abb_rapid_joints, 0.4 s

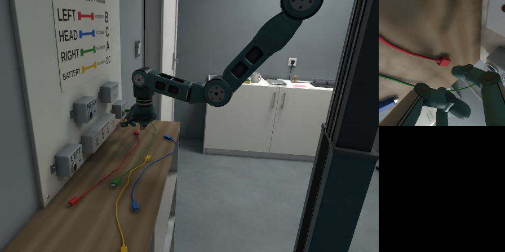R joints -1 30 71 -3 -101 53, 599 -82 46, 38 -56 -74, 46 -58 67, 40, tips 0 30 106, 23 13 152, -24 14 152. Torso joints 792. Base. Camera 128 901 455, 25 -91 -35, -96 -28 6
MoveAbsJ [-0.8,30.0,71.1,-3.4,-101.5,53.3], vmax, fine, tool0;
g_MoveTo 39.5;
Set_thumb [0.0,30.0,106.2];
Set_index [23.1,13.3,152.4];
Set_middle [-23.8,13.7,152.5];
Set_torso [792.1];
Set_base [0.0,0.0,0.0];

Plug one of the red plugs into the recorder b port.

MoveAbsJ [0.2,30.9,69.6,-2.5,-99.0,55.0], vmax, fine, tool0;
g_MoveTo 39.8;
Set_thumb [0.0,29.9,106.2];
Set_index [23.4,13.1,152.8];
Set_middle [-23.3,14.0,151.8];
Set_base [0.2,0.0,0.0];
